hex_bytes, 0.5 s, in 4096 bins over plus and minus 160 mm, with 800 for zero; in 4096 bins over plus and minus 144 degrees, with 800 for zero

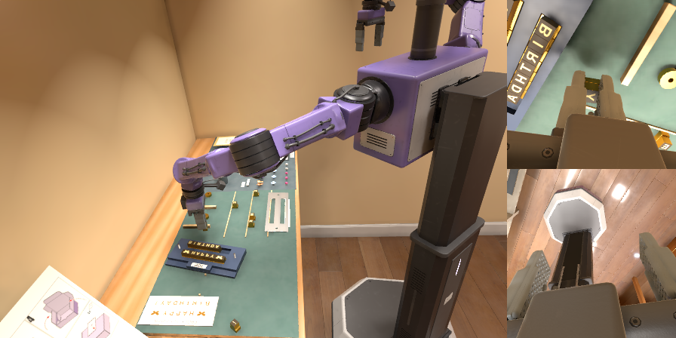R 414 231 1244, 0 100 0, 83 0 55, 94. L -249 657 803, 0 100 0, -9 0 100, 15. Base. Camera 729, -6 50 86, 99 11 0

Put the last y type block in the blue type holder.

8008008008008008000006F86767A57FB7FF564FFF800800800
